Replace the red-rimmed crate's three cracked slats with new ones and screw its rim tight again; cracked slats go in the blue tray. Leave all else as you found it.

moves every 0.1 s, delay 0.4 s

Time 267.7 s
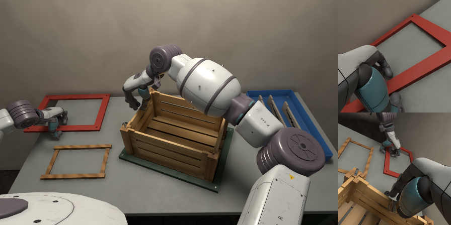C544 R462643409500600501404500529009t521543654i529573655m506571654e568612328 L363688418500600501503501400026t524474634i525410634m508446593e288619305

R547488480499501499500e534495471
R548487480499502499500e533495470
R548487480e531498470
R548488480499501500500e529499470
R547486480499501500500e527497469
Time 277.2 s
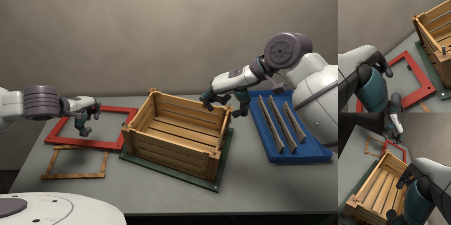C544 R536618373501600501407500537035t523520640i523597642m509554593e610606276 L420647388502600502483503402026t524474634i525410636m509446593e301596329

L466533508498498500500
L475534506499499500500
L484531503499499500500
L493523501
L498514500
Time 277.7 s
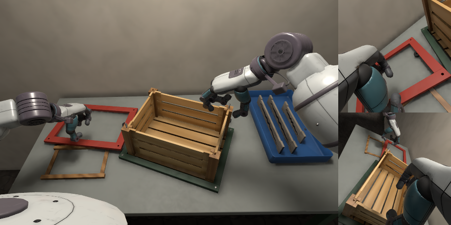C544 R536618373501600501407500537035t523520640i523597642m509554593e610606276 L404661392502600497485498401026t524474633i525409636m509446593e294608317

L500506500
hold
hold
L500506500
L500512501
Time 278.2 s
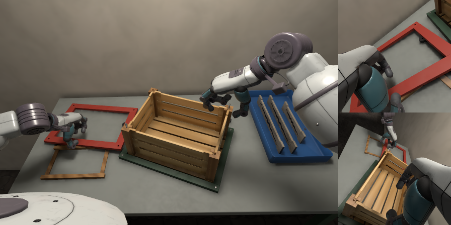C544 R536618373501600501407500537035t523520640i523597642m509554593e611606276 L396675394503600496486496401026t524474633i525409636m509446593e291613312

L500517501500501501500
L500518501
L499517500500500500500
L500513500
L500508500
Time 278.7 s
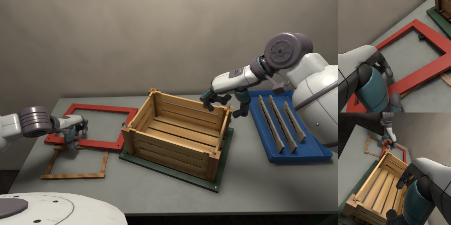C544 R536618373501600501407500537035t523520640i523597642m509554593e610606276 L396678394502600496486496401026t524474633i525409636m509446593e291613312

hold
L500500500
hold
Lt500498500i500502500
Lt500495500i501505500
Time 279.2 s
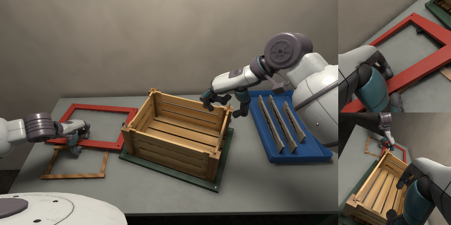C544 R536618373501600501407500537035t523520640i523597642m509554593e610606276 L396685394502600496486496401026t524474633i525409636m509446593e292613313

Li501505500
Lt500496500i501505500
Li500505500
Lt500498500i500505500
Lt500503500i501505500
Li500502500
Lt501496498i501504498m500500499
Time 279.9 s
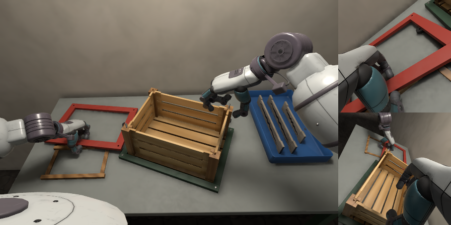C544 R536618373501600501407500537035t523520640i523597642m509554593e610606276 L396685394502600496486496401020t524470633i525414635m509446593e291613313

Lt501489497i502509496m500500496
Lt501485495i502512494
L500499499502500500500m500500496
L500498499505500499500t501487496i502514494m500500496
L500497499506500499500m500500496
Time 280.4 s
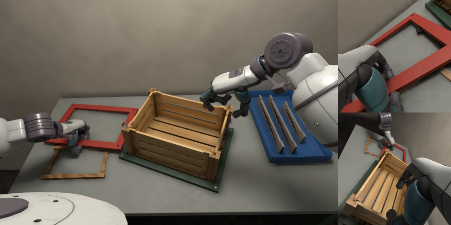C544 R536618373501600501407500537035t523520640i523597642m509554593e610606276 L396685394502600496486496401017t524470633i526420635m509446593e291613313

L500497500507500499500m500500496
L500496500507500499500m500500496
L500495499506500499500
L499492500505500500500m500500496
L499490500
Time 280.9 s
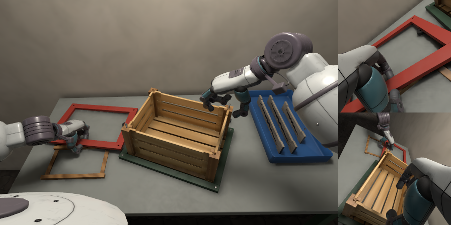C544 R536618373501600501407500537035t523520640i523597642m509554593e610606276 L396685394503600501486501401013t525466633i526420636m509446586e291615311

L498487500502500501500e499500497
L498484501503500501500m500498498e499500496
L497483501503500501500e498500495
L497483501503500501500
L497486501
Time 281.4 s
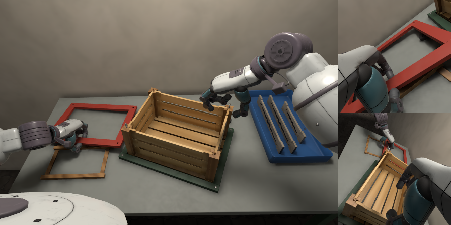C544 R536618373501600501407500537035t523520640i523597642m509554593e610606276 L396682395504599510486510402012t525465632i526419637m509446580e289618307

L499489501502500500500
L499494500
Lt500490498i503516491
hold
hold
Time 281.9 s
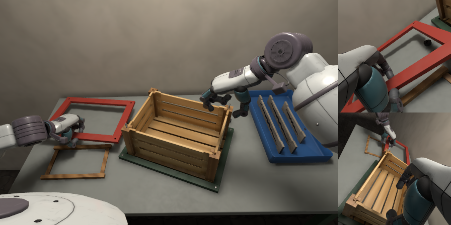C544 R536618373501600501407500537035t523520640i523597642m509554593e610606276 L394674395502599513486513402013t525465632i526419637m509444578e288618305

L501493500
L501486500
L500474500
L500466500502500500500
L500461500
